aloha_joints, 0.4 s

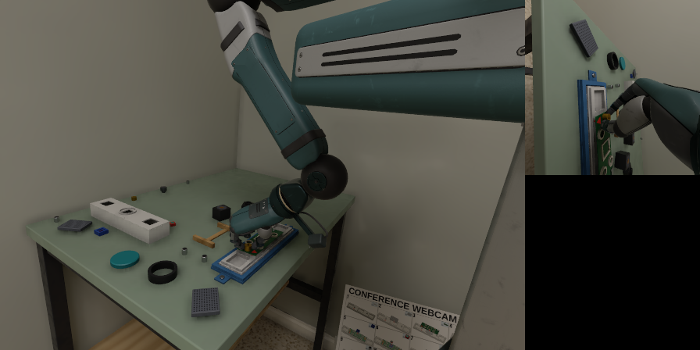R joints -26 84 136 -88 -45, 321 114 837, 45 -25 -86, 50 87 0, 5, tips 15 31 124, 16 59 125, 6 43 73. Torso joints 837. Base. Camera -108 387 1133, 79 -55 -26, -55 -83 8
[-0.456, 1.472, 2.381, -1.528, -0.779, 0.05, 0.015, 0.031, 0.124, 0.016, 0.059, 0.125, 0.006, 0.043, 0.073, 0.837, 0.000, 0.000, 0.000]

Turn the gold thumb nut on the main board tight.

[-0.385, 1.353, 2.391, -1.278, -0.250, 0.00, 0.017, 0.042, 0.121, 0.017, 0.049, 0.122, 0.006, 0.043, 0.072, 0.837, 0.000, 0.000, 0.000]
